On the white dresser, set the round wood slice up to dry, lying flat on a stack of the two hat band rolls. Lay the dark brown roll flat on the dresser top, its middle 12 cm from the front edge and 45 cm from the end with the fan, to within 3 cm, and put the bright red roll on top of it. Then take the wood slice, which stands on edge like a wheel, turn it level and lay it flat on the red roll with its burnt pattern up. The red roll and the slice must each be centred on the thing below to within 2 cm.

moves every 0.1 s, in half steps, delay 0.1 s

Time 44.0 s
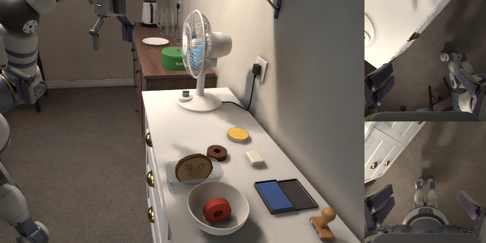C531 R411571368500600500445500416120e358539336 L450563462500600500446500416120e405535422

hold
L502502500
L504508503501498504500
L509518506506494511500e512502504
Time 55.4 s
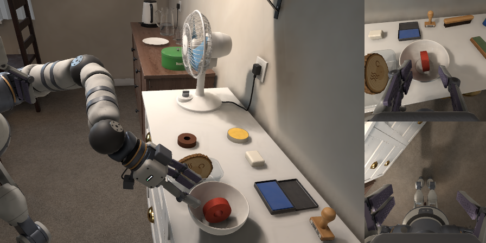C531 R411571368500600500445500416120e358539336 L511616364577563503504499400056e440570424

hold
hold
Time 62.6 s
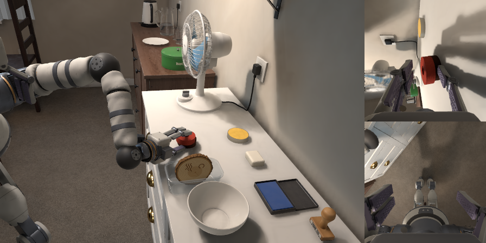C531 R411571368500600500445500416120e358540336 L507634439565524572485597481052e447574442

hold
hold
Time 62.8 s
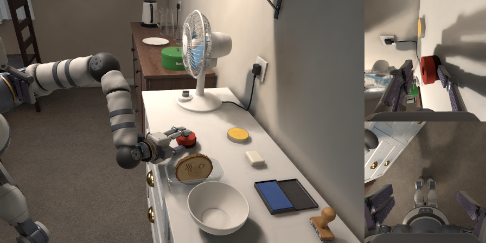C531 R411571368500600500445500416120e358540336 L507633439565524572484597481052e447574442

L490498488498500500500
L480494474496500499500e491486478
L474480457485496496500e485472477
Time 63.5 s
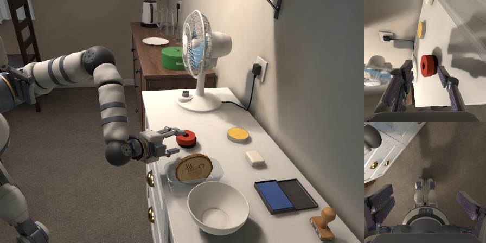C531 R411572368500600500445500416120e358540336 L501628429564534569488593465052e444567439

L492458462462490494500
L492458462462490494500
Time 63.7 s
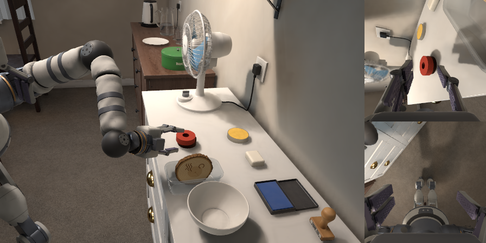C531 R411571368500600500445500416120e358540336 L500623425562542566492588452052e443564440

L492460460462492494500
L490464460461492494500
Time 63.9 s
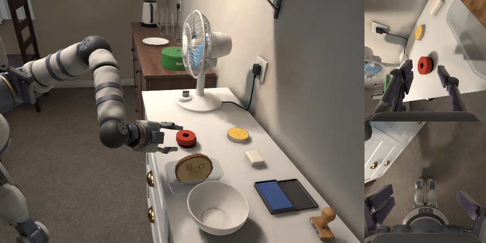C531 R411571368500600500445500416120e358540336 L499619421561549562496581441052e442561441

L490468460461492492500
L492470462463490492500
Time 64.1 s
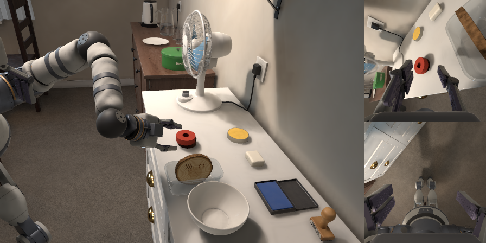C531 R411571368500600500445500416120e358540336 L498615417560556557499572430052e441559443

L492472462462492494500e498492514
L492476460462492494500e499494516
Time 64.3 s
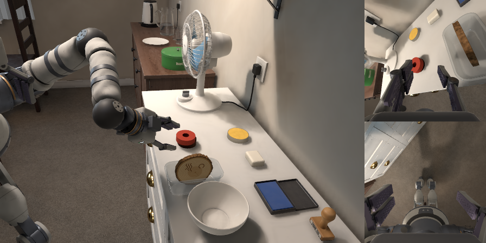C531 R411571368500600500445500416120e358540336 L497612413560561551503562422052e440557444

L492480462462492494500
L492482460462492494500
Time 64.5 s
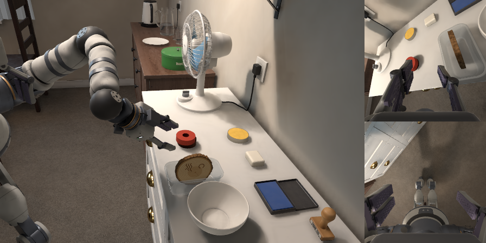C531 R411571368500600500445500416120e358540336 L496610409560567544507551414052e440556446

L492484460461492494497
L492484460461492494500
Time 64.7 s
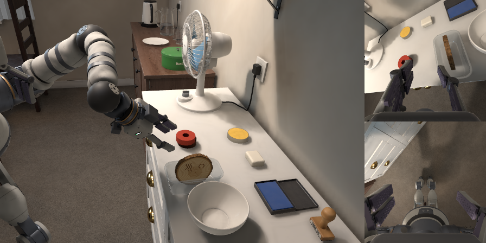C531 R411571368500600500445500416120e358539336 L495608405560571537510539409052e439555447

L494488461462492494500
L498494461463492492500
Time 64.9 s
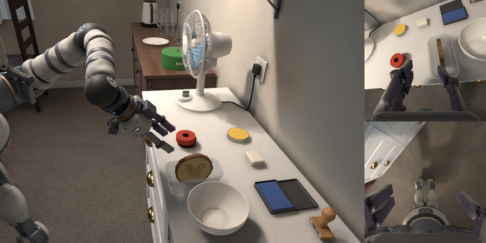C531 R411571368500600500445500416120e358539335 L495606401561574529514526404052e439555448

L506502464465492492500
L516514478474494496500
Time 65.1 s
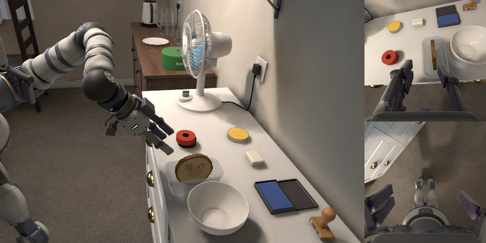C531 R411571368500600500445500416120e358539336 L494605397562575521518513402049e439554449

L522522491484496497500e513520508
L516518499
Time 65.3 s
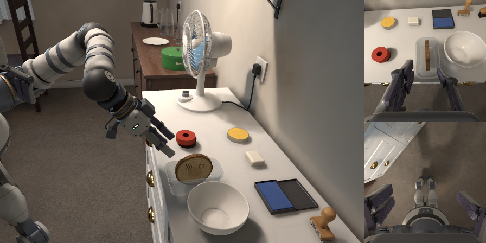C531 R411571368500600500445500416120e358539336 L495606394563576515520503402049e440555450

L506508499
hold
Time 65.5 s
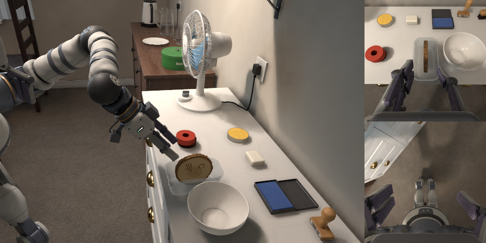C531 R411571368500600500445500416120e358539335 L497609394563576514521500402049e441557450

hold
hold
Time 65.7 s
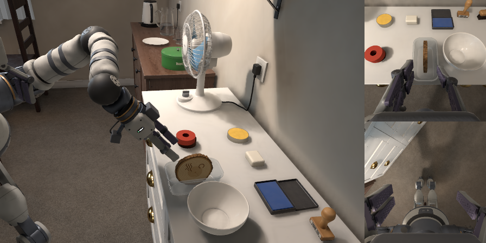C531 R411571368500600500445500416120e358539336 L497609394563576513521500402049e441557450

L508508503
L515518504502500502500
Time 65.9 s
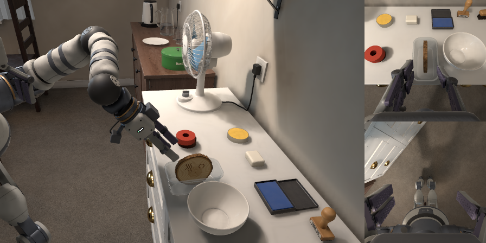C531 R411571368500600500445500416120e358539336 L497609394563576513521500402049e441557450

L523530506
L528534504
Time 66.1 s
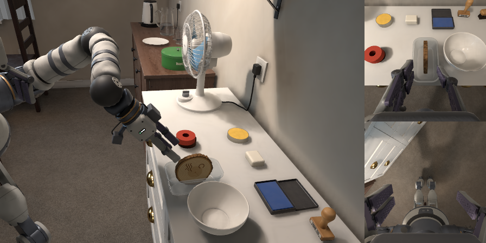C531 R411571368500600500445500416120e358539336 L499610394563576514521500402049e441558450

L528532504
L523528506
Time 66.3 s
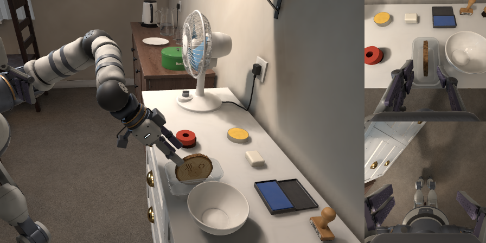C531 R411571368500600500445500416120e358539336 L502614395562577514521501402049e442560449

L519524505
L514518504
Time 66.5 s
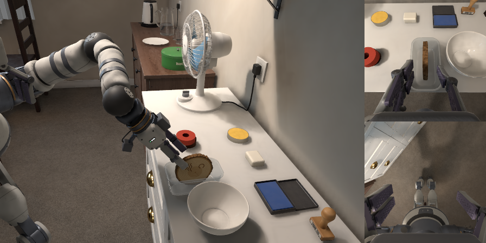C531 R411571368500600500445500416120e358539336 L504617395563577514521501402049e443562449

L510510502
hold
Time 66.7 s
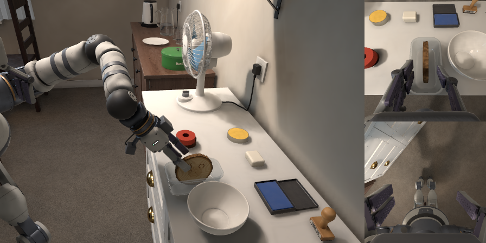C531 R411571368500600500445500416120e358539336 L506619396563577514521501402049e444563449

hold
L498500500500500500460
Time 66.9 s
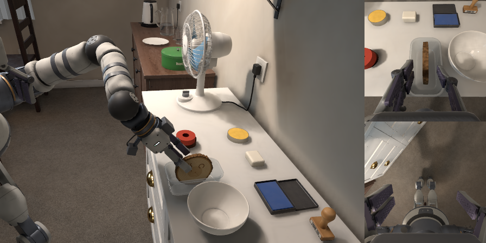C531 R411571368500600500445500416120e358539336 L506619396563577514521501402049e444563449

L498500500500500500460
L500500500500500500460
